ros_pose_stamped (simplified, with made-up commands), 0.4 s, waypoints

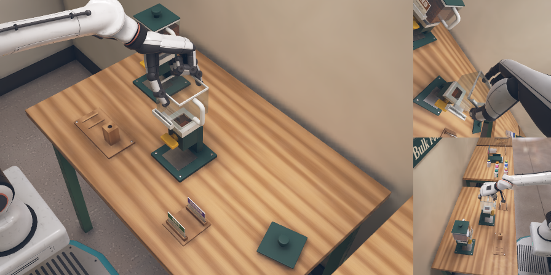R 590 -96 282, 2 -44 -90, 100 3 1, 63, tips 22 11 177, 21 126 178, 9 64 89, -15 61 79, -31 59 72. Base. Camera 14 -847 1169, 44 49 -75, 76 -65 1
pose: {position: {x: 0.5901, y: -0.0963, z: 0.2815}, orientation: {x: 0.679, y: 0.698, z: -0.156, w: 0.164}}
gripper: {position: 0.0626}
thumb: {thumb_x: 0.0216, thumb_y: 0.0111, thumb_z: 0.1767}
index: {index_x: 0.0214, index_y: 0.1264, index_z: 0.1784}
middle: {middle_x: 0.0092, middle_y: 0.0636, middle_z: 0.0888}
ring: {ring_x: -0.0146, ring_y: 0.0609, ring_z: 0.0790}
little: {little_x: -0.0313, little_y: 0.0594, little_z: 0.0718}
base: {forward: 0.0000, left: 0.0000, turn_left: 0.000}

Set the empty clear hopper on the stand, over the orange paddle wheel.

pose: {position: {x: 0.5902, y: -0.0972, z: 0.2726}, orientation: {x: 0.679, y: 0.698, z: -0.155, w: 0.164}}
gripper: {position: 0.0476}
thumb: {thumb_x: 0.0223, thumb_y: 0.0314, thumb_z: 0.1754}
index: {index_x: 0.0224, index_y: 0.1057, index_z: 0.1784}
middle: {middle_x: 0.0092, middle_y: 0.0636, middle_z: 0.0887}
ring: {ring_x: -0.0150, ring_y: 0.0614, ring_z: 0.0786}
little: {little_x: -0.0306, little_y: 0.0593, little_z: 0.0718}
